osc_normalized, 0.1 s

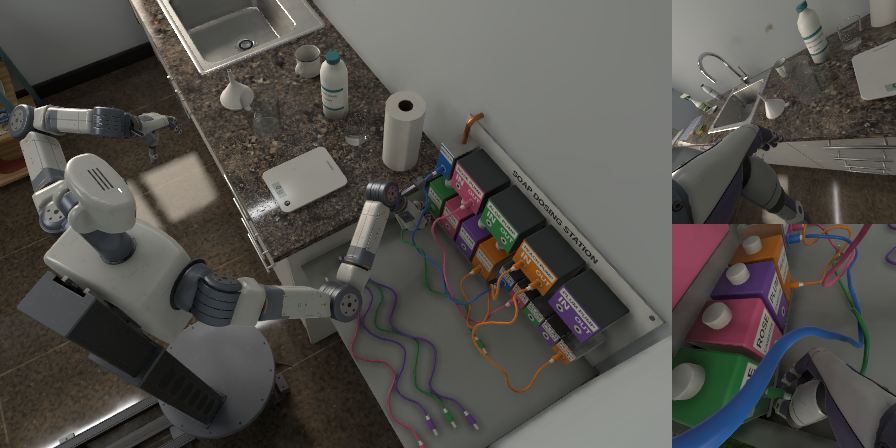R 661 -511 49, 76 -11 -65, -51 -72 -47, 3, tips 14 34 124, 16 58 126, 7 45 63, -10 43 56, -22 41 51. L 400 199 272, 0 0 -100, -100 0 0, 96, tips 15 12 123, 21 -106 124, 4 -106 125, -13 -107 122, -28 -104 102. Base. Camera -152 -688 1375, 42 26 -87, 47 -88 -4

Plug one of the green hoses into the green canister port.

[-0.033, 0.002, -0.003, 0.000, 0.000, 0.000, 1.00, -0.002, -0.008, 0.002, -0.001, 0.010, 0.010, 0.000, 0.000, 0.000, 0.000, 0.000, 0.000, 0.000, 0.000, 0.000, 0.000, 0.000, 0.000, 0.000, 0.000, 0.000, -1.00, 0.000, 0.000, 0.000, 0.000, 0.000, 0.000, 0.000, 0.000, 0.000, 0.000, 0.000, 0.000, 0.000, 0.000, 0.000, 0.000, 0.000, 0.000]
